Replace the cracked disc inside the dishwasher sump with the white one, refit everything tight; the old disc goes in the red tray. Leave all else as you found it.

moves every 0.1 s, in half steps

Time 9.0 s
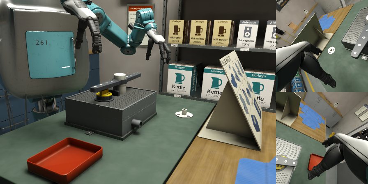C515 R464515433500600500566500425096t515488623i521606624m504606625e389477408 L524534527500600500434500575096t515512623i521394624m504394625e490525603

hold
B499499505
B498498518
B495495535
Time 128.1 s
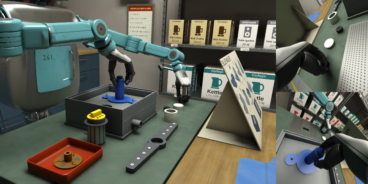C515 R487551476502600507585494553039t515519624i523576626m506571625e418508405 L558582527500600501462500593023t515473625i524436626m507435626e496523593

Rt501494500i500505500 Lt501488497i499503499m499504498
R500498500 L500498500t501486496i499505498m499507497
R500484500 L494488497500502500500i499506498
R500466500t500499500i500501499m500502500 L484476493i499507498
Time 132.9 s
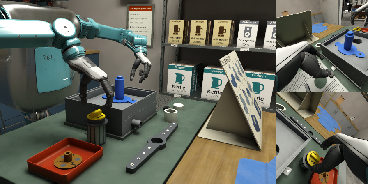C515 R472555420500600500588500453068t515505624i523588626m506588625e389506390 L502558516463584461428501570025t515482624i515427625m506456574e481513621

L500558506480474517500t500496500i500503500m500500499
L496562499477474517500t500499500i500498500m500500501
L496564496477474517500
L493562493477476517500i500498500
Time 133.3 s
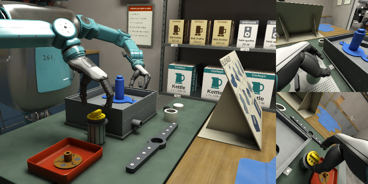C515 R472555420500600500588500453068t515505624i523588626m506588625e389506390 L502570515463572442417501555024t515480624i515426625m506457574e478516623

L493556493482478515500
L493542493487486510500
L496530496493492504500
L497522494497496503500
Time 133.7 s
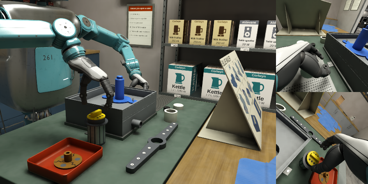C515 R472555420500600500588500453068t515505624i523588626m506588625e389506390 L500578514464564433412500547024t515480624i515426625m506457575e476523623

L499522496
L499522496
L497520494
L497518494
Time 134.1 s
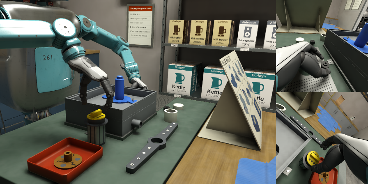C515 R472555420500600500588500453068t515505624i523588626m506588625e389506390 L500582513464564432412500547024t515480624i515426625m506457575e475527622

L499516496
hold
L500504500
L500502500
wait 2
L497500500t499496500i499504500
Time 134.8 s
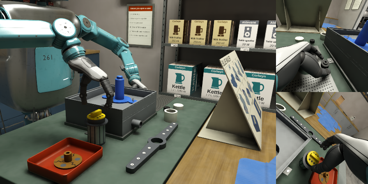C515 R472555420500600500588500453068t515505624i523588626m506588625e389506390 L500584512464564432412500547024t516480624i515426625m506457575e475529621

hold
L497500500i500504500
Lt500496500i500504500
Li500504500
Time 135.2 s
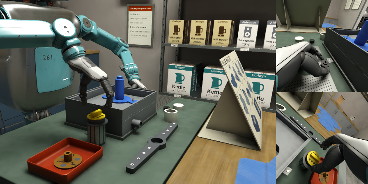C515 R472555420500600500588500453068t515505624i523588626m506588625e389506390 L499584512464564432412500547018t516476624i515430625m506457575e475529621

Lt500497500i500504500
Lt500497500i500504500
Lt499497500i500504500
Lt499501500i500502500
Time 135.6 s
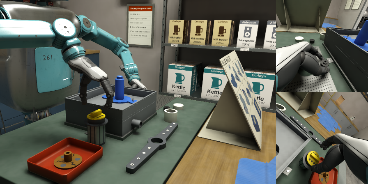C515 R472555420500600500588500453068t515505624i523588626m506588625e389506390 L499584512464564432412500547013t516474624i515434626m506457575e475529621

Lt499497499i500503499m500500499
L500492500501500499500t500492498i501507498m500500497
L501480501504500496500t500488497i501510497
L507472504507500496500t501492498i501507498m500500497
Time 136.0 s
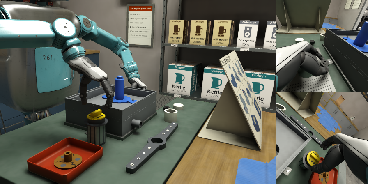C515 R472555420500600500588500453068t515505624i523588626m506588625e389506390 L499581513465566434412500547012t515473624i515435625m506457572e474528622

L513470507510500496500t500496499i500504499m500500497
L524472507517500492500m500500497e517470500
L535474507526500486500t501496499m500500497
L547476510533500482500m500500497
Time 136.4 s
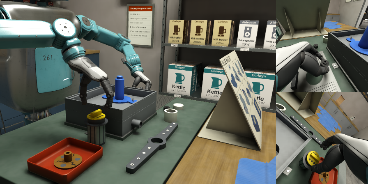C515 R472555420500600500588500453068t515505624i523588626m506588625e389506390 L504577514469575442412500547012t515473624i515435625m507456569e477523621

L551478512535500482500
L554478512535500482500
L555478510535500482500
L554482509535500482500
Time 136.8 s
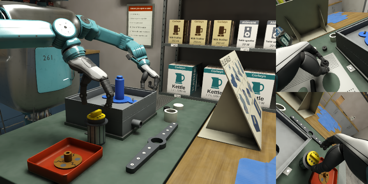C515 R472555420500600500588500453068t515505624i523588626m506588625e389506390 L517572518482592466412500547012t516473624i515435625m507456567e482521617

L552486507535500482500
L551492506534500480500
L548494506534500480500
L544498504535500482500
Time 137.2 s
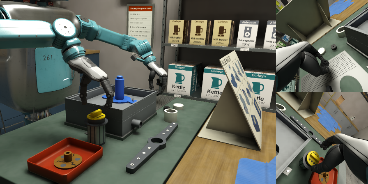C515 R472555420500600500588500453068t515505624i523588626m506588625e389506390 L528571520494599489412500547012t516473624i515435625m507456567e488522609

L541500502535500482500
L540504500535500482500t500495499e526500449
L537506500534500480500e524498451
L537508500534500480500
